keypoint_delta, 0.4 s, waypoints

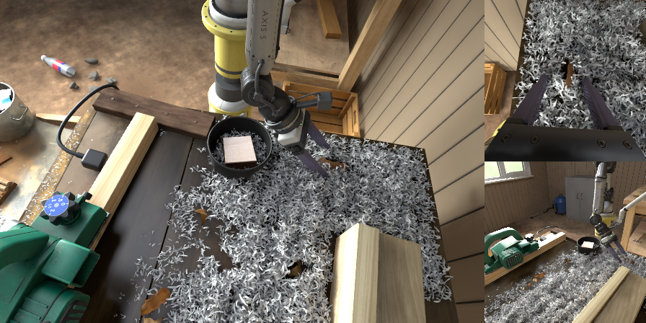R 217 525 312, 69 70 -18, -25 0 -97, 59. Camera 1320, 7 87 49, 100 -8 0

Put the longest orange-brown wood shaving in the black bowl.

R501501501496502487501502509
